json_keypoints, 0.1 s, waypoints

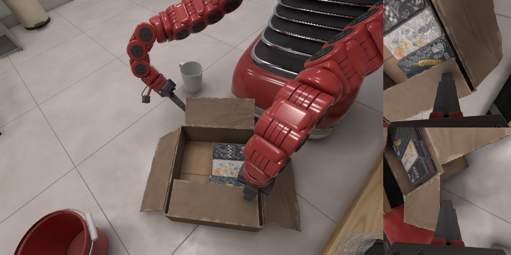R 447 -289 137, -12 63 -77, -12 -78 -62, 0. L 620 65 135, 12 1 -99, -10 100 0, 0. Camera 797 72 730, -40 -40 -82, -58 81 -12
{"right": {"points": [461.7, -364.9, 229.0, 448.0, -281.3, 143.3, 445.5, -296.8, 130.9]}, "left": {"points": [605.8, 63.7, 254.6, 619.3, 75.2, 135.5, 621.2, 55.3, 135.4]}}

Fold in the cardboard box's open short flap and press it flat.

{"right": {"points": [497.5, -334.7, 275.3, 478.1, -257.7, 184.8, 477.5, -274.0, 173.3]}, "left": {"points": [605.2, 64.3, 245.3, 618.6, 75.8, 126.1, 620.5, 55.9, 126.1]}}
